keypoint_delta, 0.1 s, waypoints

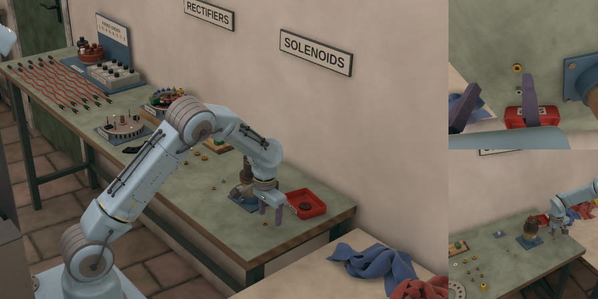R 105 1037 1510, 0 100 0, -59 0 81, 62. Camera 1080, 0 48 88, 100 1 0

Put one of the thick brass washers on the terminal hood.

R500505500499499500500500500
